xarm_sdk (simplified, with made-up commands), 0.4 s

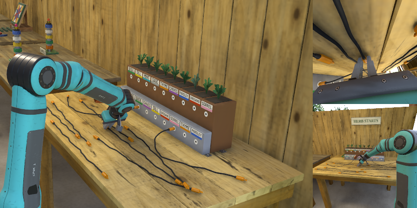R 538 490 836, -8 65 -75, -99 -13 0, 13. Base. Camera -49 -1141 1547, 43 84 -32, 90 -44 5
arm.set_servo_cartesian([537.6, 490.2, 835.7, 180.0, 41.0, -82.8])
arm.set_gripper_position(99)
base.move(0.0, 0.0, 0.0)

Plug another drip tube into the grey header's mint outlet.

arm.set_servo_cartesian([537.9, 495.2, 845.5, 179.8, 41.0, -83.6])
arm.set_gripper_position(3)
